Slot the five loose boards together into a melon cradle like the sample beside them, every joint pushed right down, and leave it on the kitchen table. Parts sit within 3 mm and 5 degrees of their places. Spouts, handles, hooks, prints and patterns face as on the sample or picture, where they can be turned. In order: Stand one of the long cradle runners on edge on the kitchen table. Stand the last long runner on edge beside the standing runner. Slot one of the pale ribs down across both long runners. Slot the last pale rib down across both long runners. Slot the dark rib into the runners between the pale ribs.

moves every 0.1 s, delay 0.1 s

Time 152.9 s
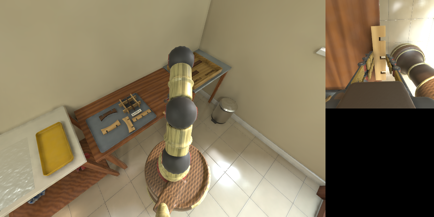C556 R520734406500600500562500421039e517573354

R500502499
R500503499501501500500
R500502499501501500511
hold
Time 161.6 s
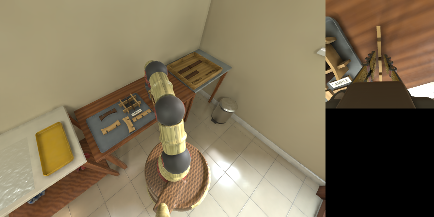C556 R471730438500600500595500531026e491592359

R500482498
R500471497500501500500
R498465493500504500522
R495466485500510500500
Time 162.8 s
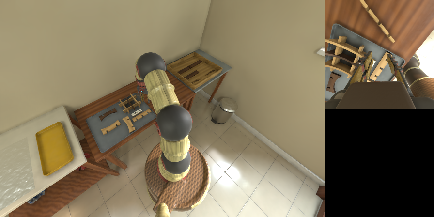C556 R458712407500600501588501452048e486567335

R484505459499529501500
R488513468499523501500
R492522477499516500500
R495529487499509500500
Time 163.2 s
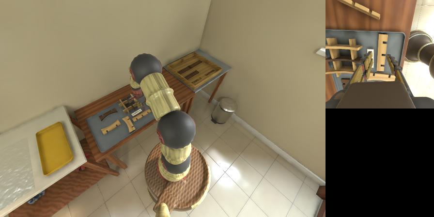C556 R452716392500600501563501423048e483567331

R498530494
R500523498500501501500
R501514499
R501505498
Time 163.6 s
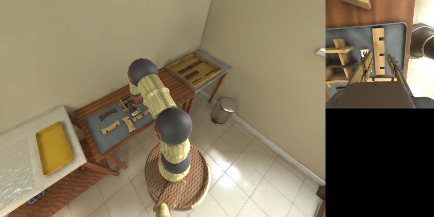C556 R451728389500600500559500419048e480574334

hold
hold
hold
R500502499
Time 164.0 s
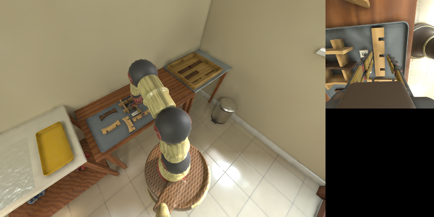C556 R451729389500600500559500419048e480574335

R499506499
R499509499
R499510499
R500508498
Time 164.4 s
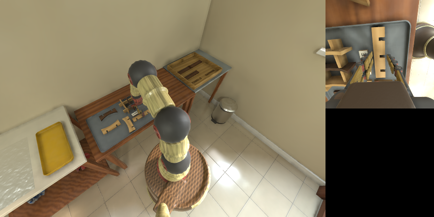C556 R451733389500600500559500419048e479577337

R500504498
R500501499
hold
hold
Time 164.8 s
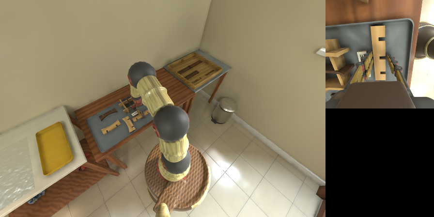C556 R450735389500600500559500419048e478578337

R501498499500500500483
hold
hold
hold
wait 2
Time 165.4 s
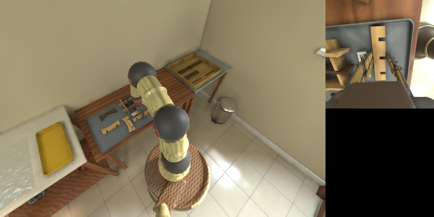C556 R451735389500600500559500419042e479578337

hold
hold
hold
hold
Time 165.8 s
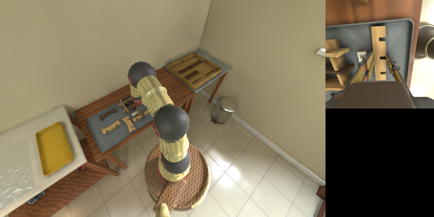C556 R451735389500600500559500419039e479578337

R500491499
R500482499
R501470499
R503460498
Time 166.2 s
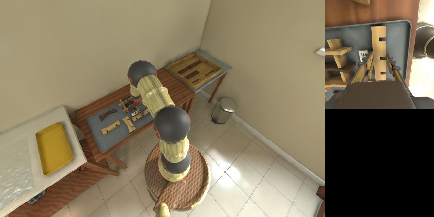C556 R451728389500600500559500419039e480573334

R511458501
R521462504
R535474508500499500500e521488494
R546486511e523495499
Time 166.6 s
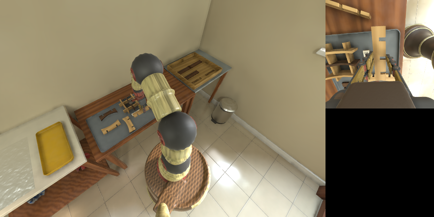C556 R460713392499600501559501419039e488563329

R555496513e524499506
R558499515500499499500e524501510
R560501514
R560501513
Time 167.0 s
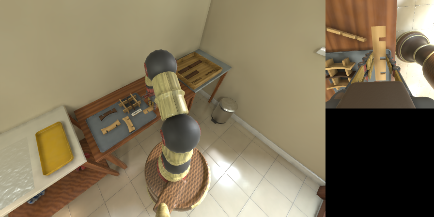C556 R484712398499600500560501420039e500562331

R560501513500499498500
R559501514
R555505513
R548509512501499499500
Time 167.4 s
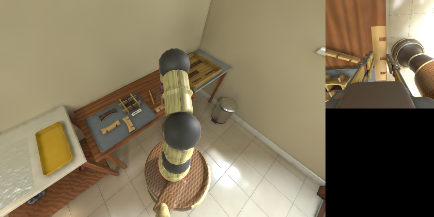C556 R506713403499600500561500421039e508564334

R536519508
R524527506
R512533502
R504532501
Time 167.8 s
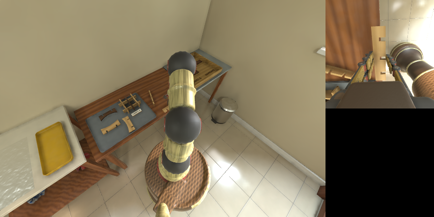C556 R520725407499600500561500421039e516572342

R500525499
R500515499
R500505499
hold
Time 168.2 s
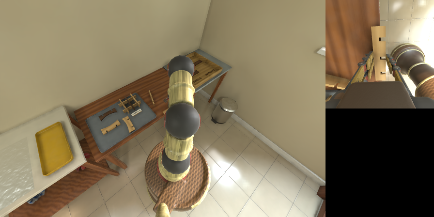C556 R520733406500600500562500421039e517577346

hold
hold
R500501499
R500503499500499500500
R500503499
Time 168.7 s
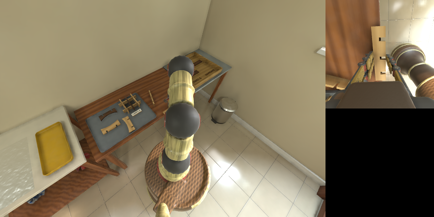C556 R520734407500600500562500421039e516578347

R500502499501500500511
R500501499
R501500498500500500500
R501499499
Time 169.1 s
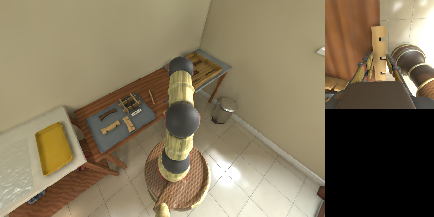C556 R520735407500600501562501422039e516579347

hold
R500498499
hold
hold
R500495498502500502500
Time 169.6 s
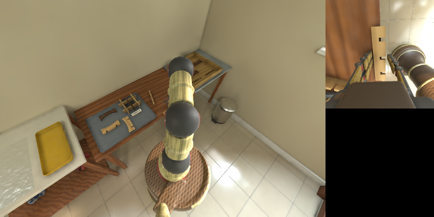C556 R520736407500600500562500422051e517579347

R500492497505500504500
R502492496508500506500
R502493494510500508500
R503494495510500509500
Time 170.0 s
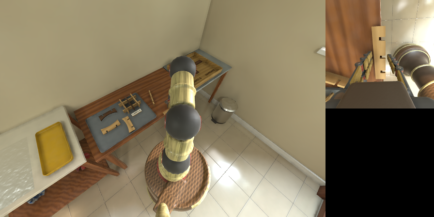C556 R520734406495600507562509422051e519576343

R504497495510500508500
R504498496511500508500
R503498495511500509500
R503497495511500509500
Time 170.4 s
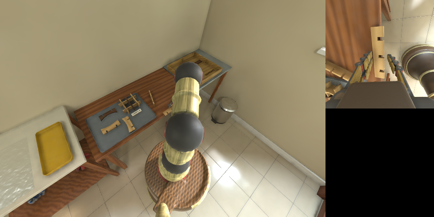C556 R521733404481595524559531425051e524579329

R503498495511500509500
R503499496512500509500
R503500496513500510500
R503502495515499511500
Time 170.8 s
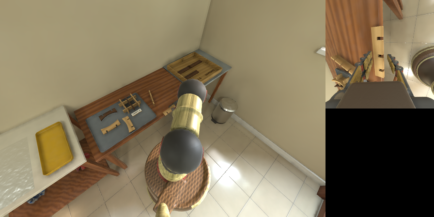C556 R522733403468586540553551432051e527588317

R504504495516499513500e524512510
R504504496517500513500e526517512
R504503497518500513500e527522513
R502503496518500514500
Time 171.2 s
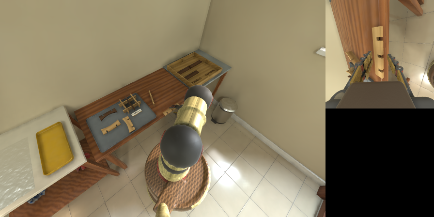C556 R524735401453566558541575448051e537596322

R501503497518500514500e530536516
R498502500518500514500
R497502503516500513492e527540523
R496501502513500510500e523531524
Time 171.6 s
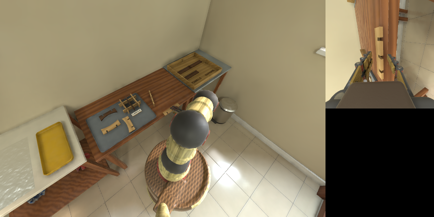C556 R524737402444541572526591467051e546608326

R497501502509500507460e517524520
R497500500505500504460
R498498499502500501460
hold
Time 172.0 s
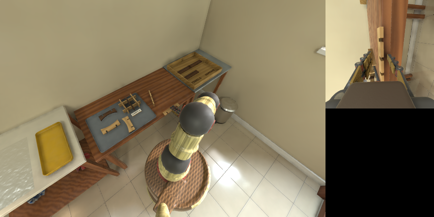C556 R522737402440524576515597481051e553617333

hold
hold
R500499499500500501460
R500498499500500501461
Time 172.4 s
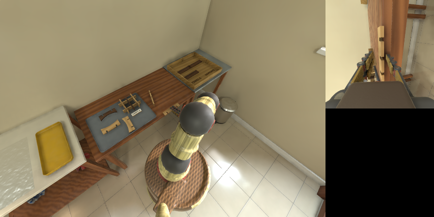C556 R522737403440524576515597481035e553617333

R500498499500500500500
hold
hold
hold
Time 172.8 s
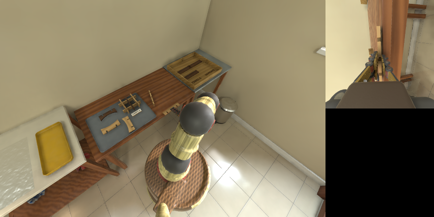C556 R522737403440524576515597481010e553617333

hold
hold
R500491499499497496500
R498483500498493491500
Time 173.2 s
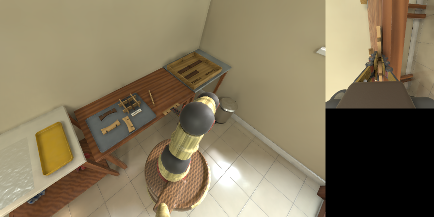C556 R522737402440525576515597481009e553615333

R495472503496488485500
R493465507494484480500
R489465512492481476500
R485468515492480474500
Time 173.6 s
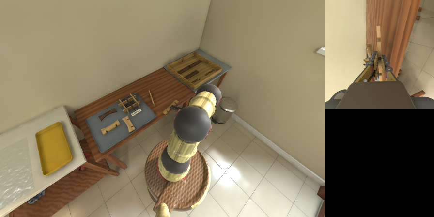C556 R520725405435545562542588480009e544592331

R484471519492480473500
R485474523492480473500
R485480531492480474500
R485487538492480474500
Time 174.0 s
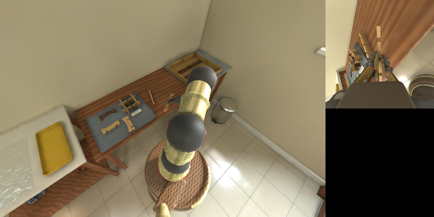C556 R514715413443573539575565487009e534577332

R485494544492480474500
R485497548493480474500
R485498548493480474500
R486499546494481475500
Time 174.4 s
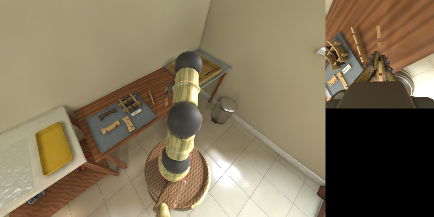C556 R508713431468594513595532508009e521573347

R489504537496485479500
R492512526497489484500
R496520513499494491500
R499525504500498497500
